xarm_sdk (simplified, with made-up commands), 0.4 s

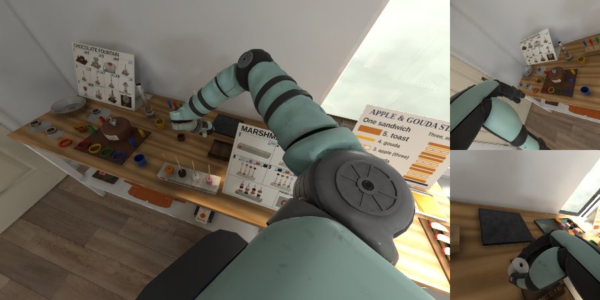R 550 -320 93, 31 -9 -95, -26 -96 0, 19, tips 13 24 104, 18 55 105, 3 54 105. L 415 146 519, 0 0 -100, -100 0 0, 81, tips 13 10 103, 18 -89 104, 3 -90 105. Base. Head -39 47. Camera 108 -50 606, 46 -43 -78, -62 -78 7
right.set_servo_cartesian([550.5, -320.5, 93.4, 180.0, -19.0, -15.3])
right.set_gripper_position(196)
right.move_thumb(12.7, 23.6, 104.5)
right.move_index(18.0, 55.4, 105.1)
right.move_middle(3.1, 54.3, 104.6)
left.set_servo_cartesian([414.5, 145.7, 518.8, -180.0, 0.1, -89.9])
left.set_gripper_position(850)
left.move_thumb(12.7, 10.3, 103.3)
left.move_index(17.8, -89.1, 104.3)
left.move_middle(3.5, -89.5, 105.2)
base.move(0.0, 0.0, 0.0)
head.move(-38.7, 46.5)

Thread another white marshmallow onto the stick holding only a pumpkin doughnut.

right.set_servo_cartesian([538.8, -234.6, 130.1, 179.9, -18.9, 2.2])
right.set_gripper_position(42)
right.move_thumb(13.5, 28.0, 103.5)
right.move_index(17.6, 51.7, 104.2)
right.move_middle(3.2, 53.4, 104.3)
left.set_servo_cartesian([414.4, 145.8, 518.8, -179.9, 0.0, -89.9])
base.move(-0.1, -0.2, 0.0)
